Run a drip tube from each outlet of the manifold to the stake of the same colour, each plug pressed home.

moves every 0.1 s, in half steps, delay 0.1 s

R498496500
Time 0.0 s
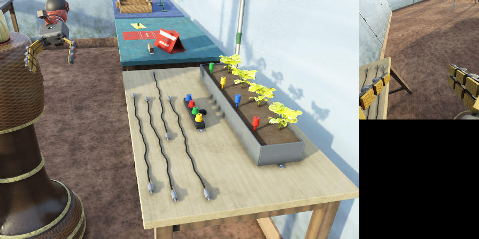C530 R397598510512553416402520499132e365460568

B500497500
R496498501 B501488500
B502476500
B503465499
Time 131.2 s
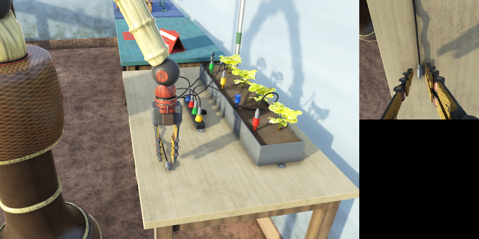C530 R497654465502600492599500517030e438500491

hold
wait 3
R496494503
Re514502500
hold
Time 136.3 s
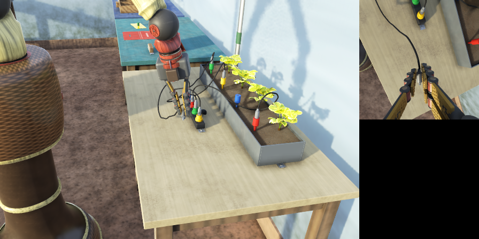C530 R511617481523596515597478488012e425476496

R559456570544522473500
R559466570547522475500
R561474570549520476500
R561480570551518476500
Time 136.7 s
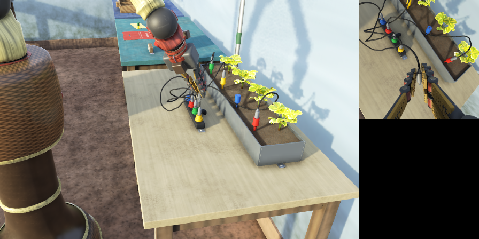C530 R524608496544581538588469464012e424477495

R559488570551516476500
R559496568553516478500
R559504568554514480500
R559512568554512482500
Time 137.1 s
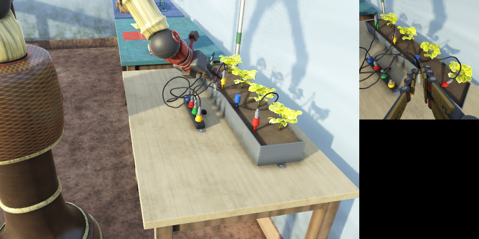C530 R539605513562551560577476441012e433493494

R559522570552512482500
R557532570550510484500
R550538561545506489500
R542538550535504493500
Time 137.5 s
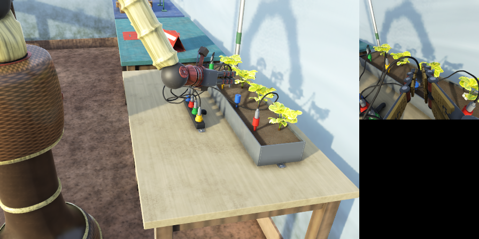C530 R553611528570520569571493430012e444517497

R530534538519502495500
R518528528510500497500
R511520517
R506512511500500500500
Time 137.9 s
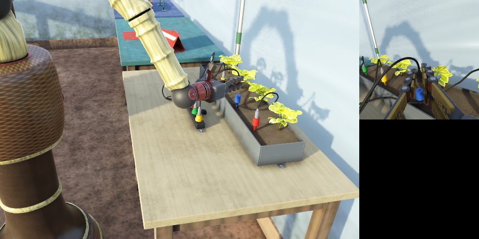C530 R559619535570509571571500430012e449529500

hold
hold
R496498501
hold
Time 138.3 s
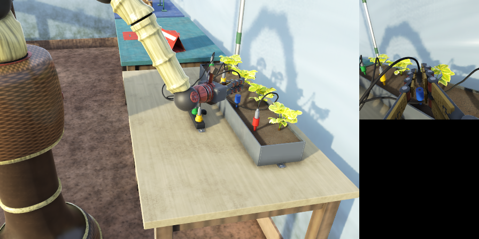C530 R560620536570509571571500429012e449530500

hold
hold
R496498501
R496502501
R496506501
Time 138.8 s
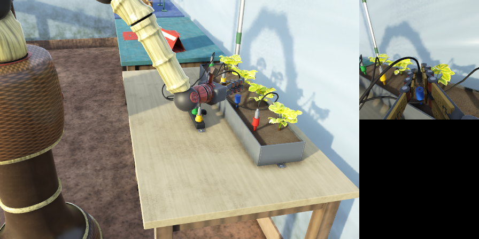C530 R560620536570509571571500430012e449530500

R496506499
R496506501
R499506504
R499506506
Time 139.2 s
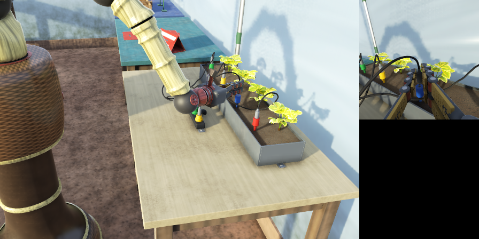C530 R560623536570509571571500430012e450533500

R499506504
R498506500
R496494501
hold
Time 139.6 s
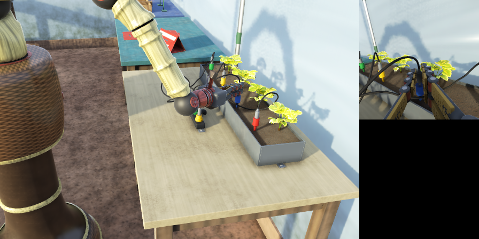C530 R560625536570509571571500430012e450535500

hold
hold
hold
hold
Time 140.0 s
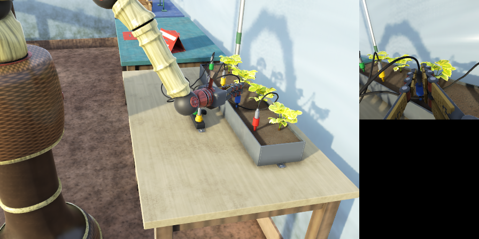C530 R560625536570509570571500429012e450534501

R496498501
R496504503
R496510503500500502500
R496510503
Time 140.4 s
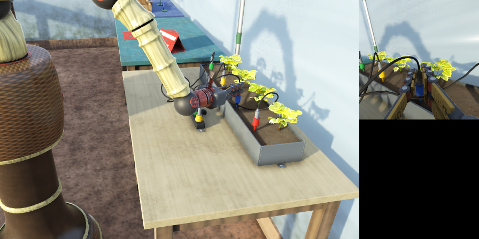C530 R560625536570509571571500429012e450535500

R496510503
R494508503498500502500
hold
hold
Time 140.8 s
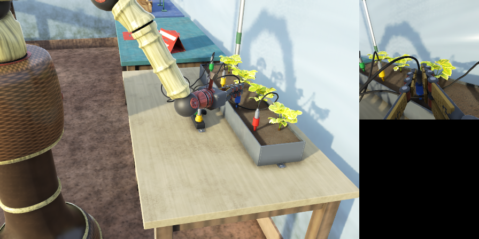C530 R560625536570509571571500430012e450535500

R494514501
R494520501499500504500
R492526501
R492530503497500507500
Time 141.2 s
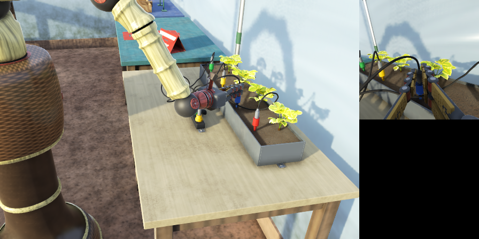C530 R560626536570509571571500430012e450536500

R490532503495500507500
R490534503
hold
hold
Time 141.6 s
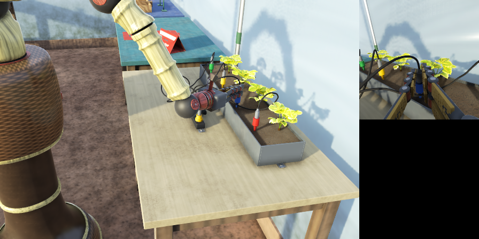C530 R561627536570509571571500430012e451538500

R490534502
R490538502
R492526503497502507500
R494514503497502507500
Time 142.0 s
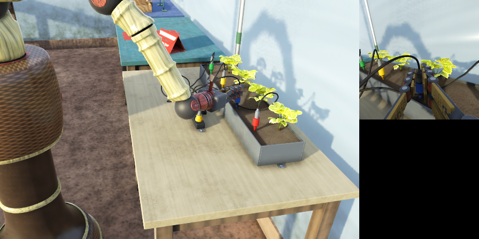C530 R560627536570508571572499430012e451539500

R496502503499502504500
R496492503500502500500
R498490502
R498490502500500500500
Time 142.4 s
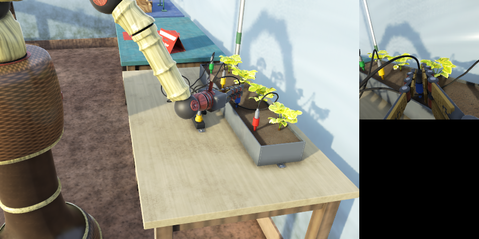C530 R560627536570508571571500430012e450538500

hold
hold
R498494500500500500510
R498498500500500500514
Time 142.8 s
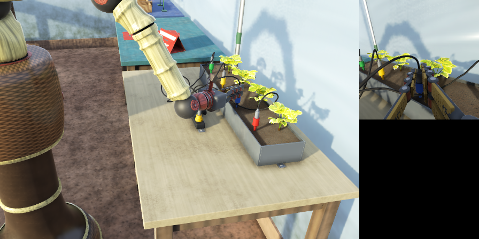C530 R560627536570509571571500430012e450537500

hold
hold
hold
hold
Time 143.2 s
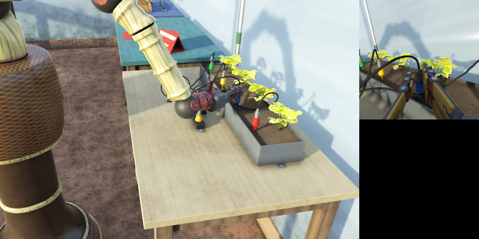C530 R561627536570509571571500430019e450537500

hold
R494494499
R484492488500502500500
R472486476500504500500
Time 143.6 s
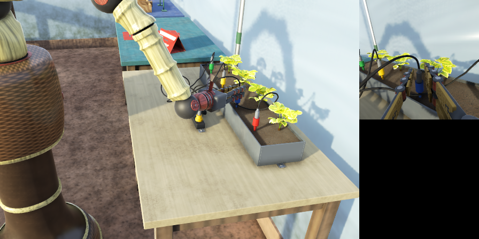C530 R560627536570509571571500430026e450536500

R455478458500504500500
R445470444496504503500
R437464433485502510500
R437456429475496520500
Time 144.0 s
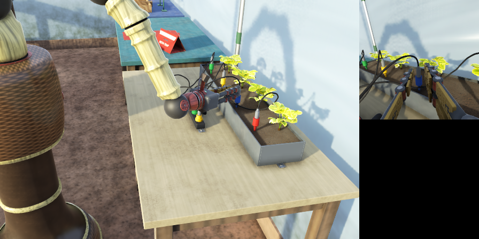C530 R551623526573512568568500427026e444523493

R441452432468490527500
R448452435464486532540
R454448438463484534540
R458446438463484534540
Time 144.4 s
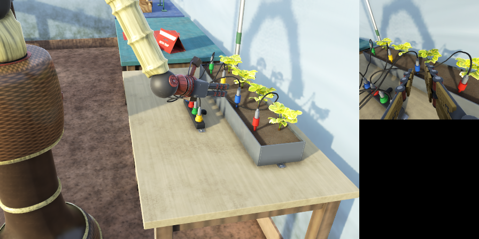C530 R540615512565537566572497431026e436505489

R465444443468486531540
R472448450476490526540
R480456459483494519540
R485464470488496512500
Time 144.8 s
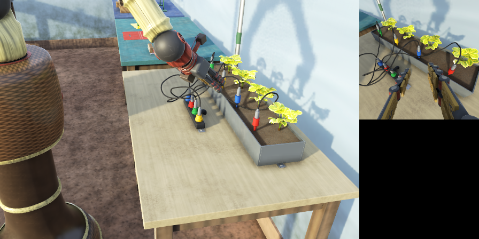C530 R532604500548564560579499439048e429487488

R489474481
R493482491496498503500
R495490497
hold
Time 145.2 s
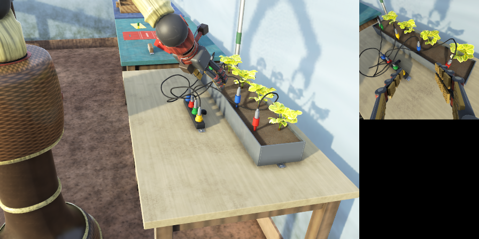C530 R530599495543570557580500440080e427483488

R496496501
hold
hold
hold
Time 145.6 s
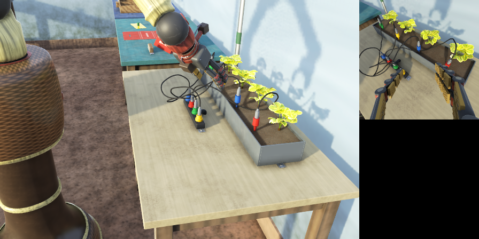C530 R530599495542571557580500440080e427483488

hold
hold
hold
hold
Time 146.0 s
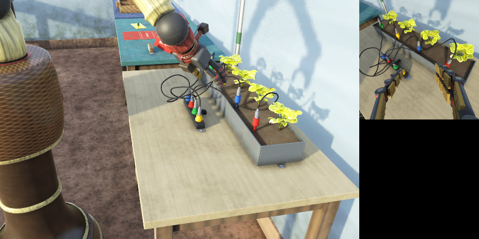C530 R530599495542571557580500440079e427483488

done
